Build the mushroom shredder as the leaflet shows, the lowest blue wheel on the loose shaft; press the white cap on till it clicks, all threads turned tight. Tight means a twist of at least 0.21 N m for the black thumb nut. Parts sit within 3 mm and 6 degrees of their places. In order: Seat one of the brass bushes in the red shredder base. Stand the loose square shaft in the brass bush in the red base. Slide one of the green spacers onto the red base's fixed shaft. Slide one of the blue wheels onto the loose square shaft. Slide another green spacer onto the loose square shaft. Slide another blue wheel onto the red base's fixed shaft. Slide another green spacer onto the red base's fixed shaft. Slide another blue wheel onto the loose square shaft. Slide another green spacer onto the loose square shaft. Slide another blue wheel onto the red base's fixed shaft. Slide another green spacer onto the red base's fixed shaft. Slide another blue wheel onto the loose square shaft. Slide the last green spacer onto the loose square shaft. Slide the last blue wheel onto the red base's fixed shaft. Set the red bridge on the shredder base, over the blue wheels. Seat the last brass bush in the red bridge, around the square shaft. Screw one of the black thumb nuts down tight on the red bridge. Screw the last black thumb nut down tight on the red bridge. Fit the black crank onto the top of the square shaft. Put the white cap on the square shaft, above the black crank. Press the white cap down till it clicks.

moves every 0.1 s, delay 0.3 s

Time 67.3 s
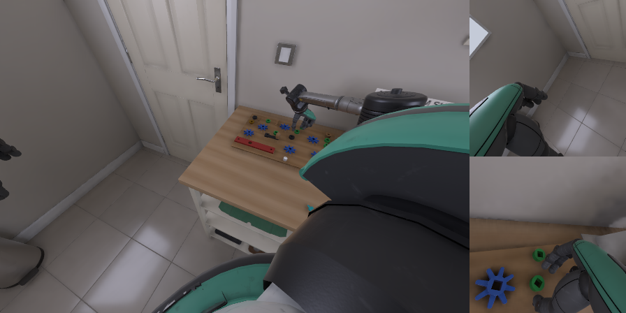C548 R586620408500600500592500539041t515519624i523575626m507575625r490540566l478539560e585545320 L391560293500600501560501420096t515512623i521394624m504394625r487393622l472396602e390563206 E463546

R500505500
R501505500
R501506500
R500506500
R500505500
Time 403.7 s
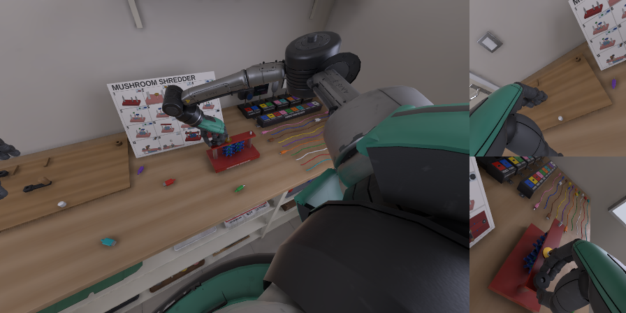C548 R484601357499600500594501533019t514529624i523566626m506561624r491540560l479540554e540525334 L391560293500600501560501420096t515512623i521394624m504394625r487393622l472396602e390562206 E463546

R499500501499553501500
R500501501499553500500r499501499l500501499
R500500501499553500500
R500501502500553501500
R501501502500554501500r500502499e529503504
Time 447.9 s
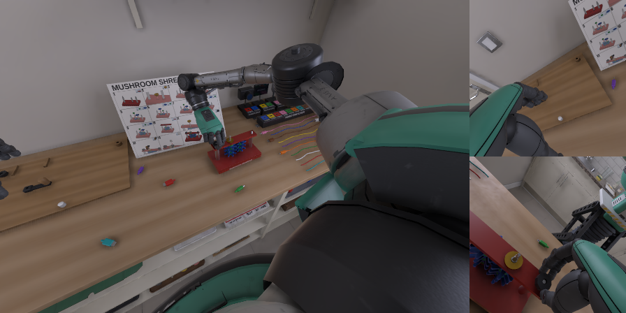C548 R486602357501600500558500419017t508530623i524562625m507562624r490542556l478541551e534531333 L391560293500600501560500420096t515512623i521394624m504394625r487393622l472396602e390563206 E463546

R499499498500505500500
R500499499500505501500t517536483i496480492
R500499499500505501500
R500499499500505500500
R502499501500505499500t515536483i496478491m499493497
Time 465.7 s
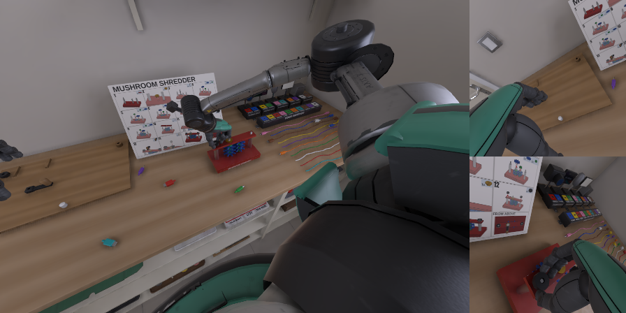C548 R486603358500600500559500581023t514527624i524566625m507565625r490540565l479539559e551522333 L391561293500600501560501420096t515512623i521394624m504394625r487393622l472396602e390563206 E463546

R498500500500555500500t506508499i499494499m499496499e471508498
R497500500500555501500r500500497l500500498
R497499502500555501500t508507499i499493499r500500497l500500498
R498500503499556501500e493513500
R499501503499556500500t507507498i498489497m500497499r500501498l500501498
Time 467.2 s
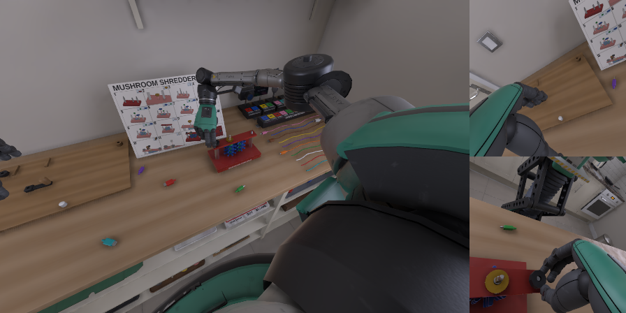C548 R483602359500600499497499400009t510537622i524564625m506558623r490542556l478542551e541534334 L391560293500600501560500420096t515512623i521394624m504394625r487393622l472396602e390563206 E463546

R512500503502493500500t506487502i500506500m501513502r500498508l501498506e504494500
R509500503501490499500t508485503i500508500m500513502l501498507
R505500500500478500500t506489501i500507500m500509501l500499504
R501500499500466500500t502495500i500503500m500504500r500500502l500499502
R499500498501461500500t500499500m500501500r500500502l500500501
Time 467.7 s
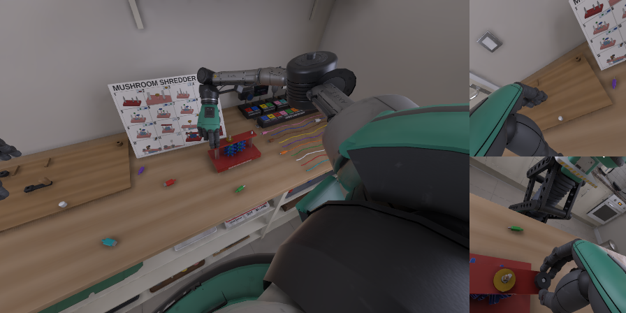C548 R486603359500600501505501400026t512527624i524569625m506568625r490540562l479540556e542533334 L391560293500600501560500420096t515512623i521394624m504394625r487393622l472396602e390563206 E463546

R499500498501460500500l500500501
R500499499501460499500
R502499500501463499500
R501499500500477500500
R501500500500492500500
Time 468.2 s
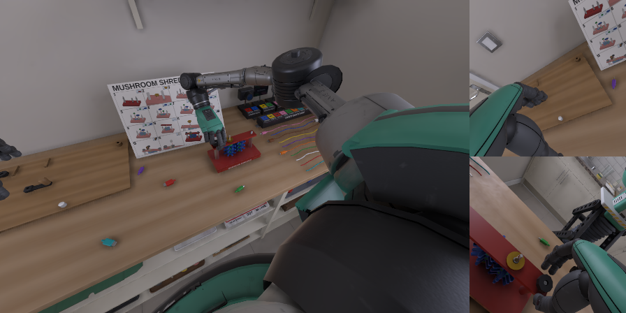C548 R486603359499600500565501424038t515520625i524573626m506573625r490540566l478539559e535532333 L391560293500600501560500420096t515512623i521394624m504394625r487393622l472396602e390563206 E463546

R500500500
hold
hold
hold
R500500499
hold
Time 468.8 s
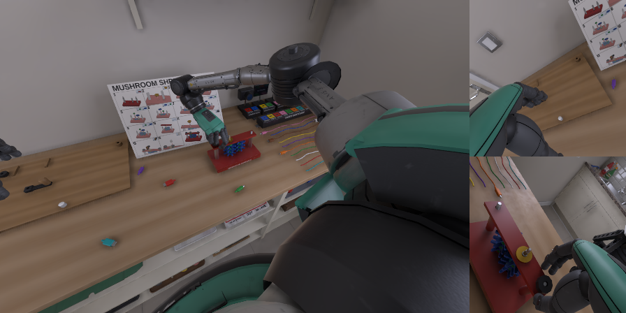C548 R486602359499600500584501445037t515521625i524573626m506573625r490540566l478539559e533530333 L391560293500600501560500420096t515512623i521394624m504394625r487393622l472396602e390563206 E463546

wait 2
R498499499500500499500t500506500i500494500m500494500
R496499498t500512500i500488500m500489500
Rt500513500i500487500m500488500
Rt500507500i500494500m500494500
R500500499t501510496i499496498m500499498r500500499l501500499
Rt502525490i498489495m500493495r500500497l501500497
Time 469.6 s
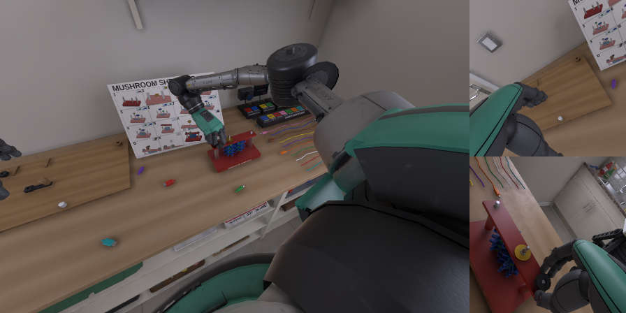C548 R485602358500600500584500445023t515527625i524565626m506565626r490540566l478539559e531530333 L391560293500600501560501420096t515512623i521394624m504394625r487393622l472396602e390563206 E463546

Rt503528488i497487494m499491494
Rt503529489i497486495m499491496r500500497l501500497
R501499499499501500500t504532485i497482493m499489495r500500497l501500498
R501498499499505500500t504533485i497481493m500489495l500500498
R501498499499510500500r500500497l500500498
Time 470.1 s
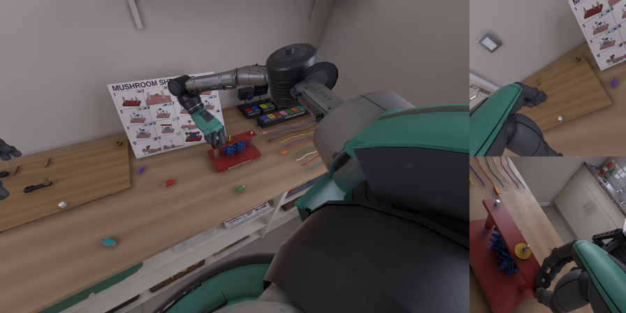C548 R485603358500600500584500445018t515530624i524565625m506562623r490540563l479539557e531530333 L391560293500600501560500420096t515512623i521394624m504394625r487393622l472396602e390563206 E463546

R501498499500512500500l500500498
R501498498500513500500i498481493r500501497l500501498
R501498498500513500500
R500498498500513500500
R500498498500513500500t510533484r499501499l500501499
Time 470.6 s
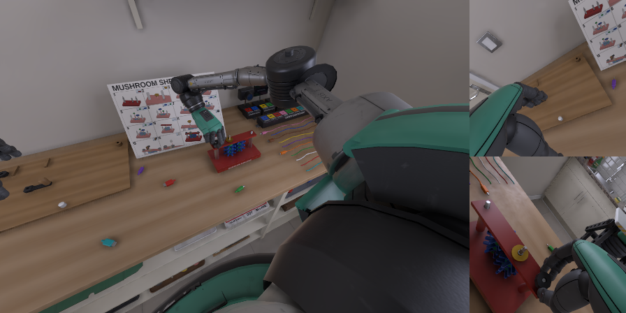C548 R485603358500600500575500434017t512531624i523565625m506561623r490540559l479539553e531531332 L391560293500600501560500420096t515512623i521394624m504394625r487393622l472396602e390563206 E463546

R500498499499513500500
R500498499499514500500
R500498498500513500500t513532485r500501499l500501499e505496500
R500498498500510501500
R500497499500507501500
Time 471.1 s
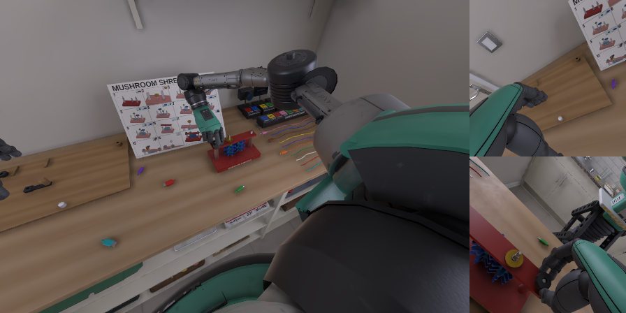C548 R485603358501600499558499418016t509532623i525564625m506562624r490541557l478541552e532533333 L391560293500600501560500420096t515512623i521394624m504394625r487393622l472396602e390563206 E463546

R500497499500506500500t515532485i496482493r500501499
R501498500500505500500t515532485i496480492m500492497
R502498500500505500500
R503498500500505500500
R503498500500508500500t514532485m500495498
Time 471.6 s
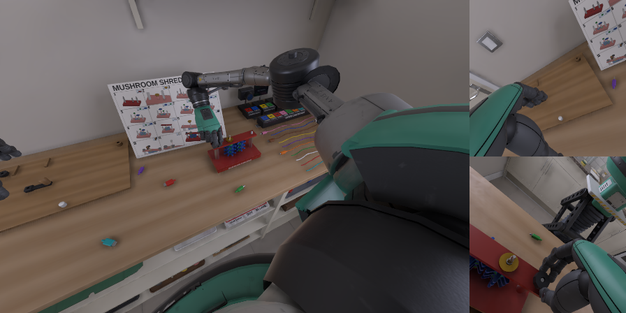C548 R485603358500600499545499411014t511532623i525564625m506558622r490543556l478542551e533532333 L391560293500600501560500420096t515512623i521394624m504394625r487393622l472396602e390563206 E463546

R503498501500512500500
R503498501500513500500
R503498501501513500500t516532485i495479492
R504498501501510500500
R504498501500507500500
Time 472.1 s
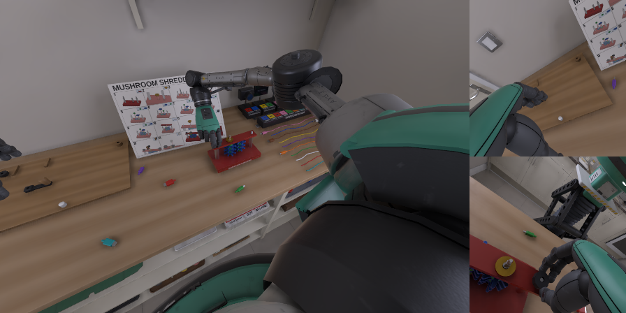C548 R484603358500600499532499405013t510533623i525564625m506558622r490543556l478542551e535533333 L391560293500600501560500420096t515512623i521394624m504394625r487393622l472396602e390563206 E463546

R505498501500506500500t518531485i496478491m500498499
R505498501500506500500
R506498501500505500500m500501501
R507498500500505500500t516528485i499480492m500496497
R506498500500509500500
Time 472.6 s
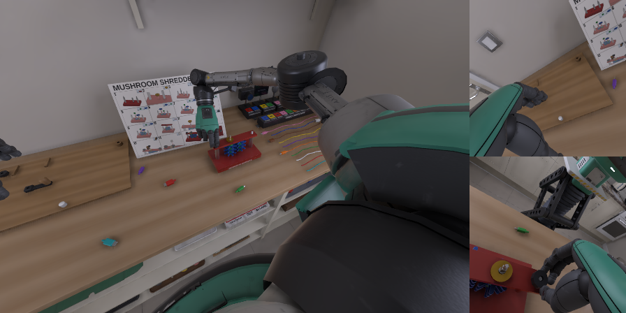C548 R484603358500600499519499402009t511535622i522565625m506554621r490543556l478542551e538533333 L391561293500600501560500420096t515512623i521394624m504394625r487393622l472396602e390563206 E463546

R506498501500512499500
R508497501500510499500t508532485i500479493m499494499
R509497500500507499500t507530486
R509498500501505500500
R509499502501504500500t510528486i497479492m500493497
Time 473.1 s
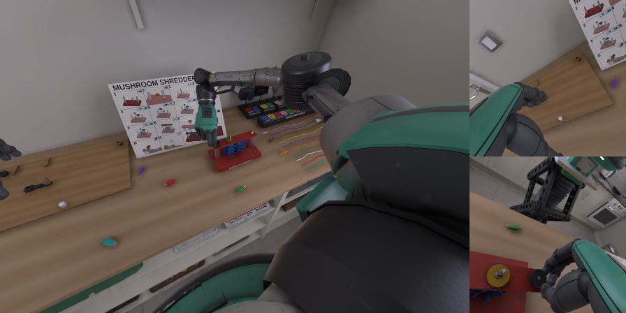C548 R484603358499600499505499400004t512538621i521563624m506550618r490543556l478542551e540533334 L391561293500600501560500420096t515512623i521394624m504394625r487393622l472396602e391563206 E463546

R509499502500504499500i497479492
R509500504500505499500m500489495
Rt509522488i498482493m500488495
Rt508520490i497483494m501489496
Rt508518492i497484494
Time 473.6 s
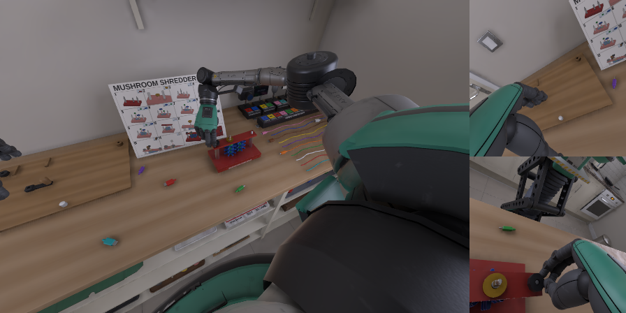C548 R483602358499600499496499400000t510547619i523558625m505555622r490543556l478542551e543533335 L391560293500600501560501420096t515512623i521394624m504394625r487393622l472396602e390563207 E463546

Rt507515493i498485494m501490496
Rt507513495i498486495m499490497
R512504508501497498500t506504498i499492496m499496498r500499502l500499501
R515506510501494498500t505487503i500504499m500507501r500498506l501498505
R515507510501493498500t505475504i500511499m501515501r500497507l501498506
